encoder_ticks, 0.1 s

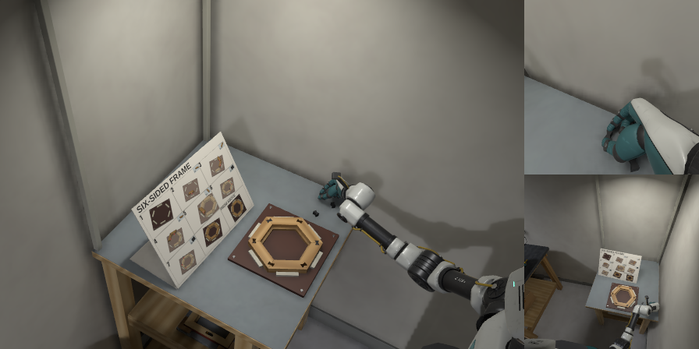R joints 36 33 60 2 -52 85, 617 -599 18, 61 9 -79, 16 -99 0, 5, tips 15 32 124, 16 60 125, 6 43 72, -10 40 63, -21 39 57. Torso joints 331. Base. Camera 318 718 1390, 27 -66 -70, -89 -44 7
2456,2427,2735,2069,1456,3020,5,15,32,124,16,60,125,6,43,72,-10,40,63,-21,39,57,331,0,0,2048

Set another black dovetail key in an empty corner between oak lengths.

2462,2431,2762,2074,1424,3016,0,16,44,121,18,49,122,6,43,69,-10,40,61,-20,40,54,331,0,0,2048
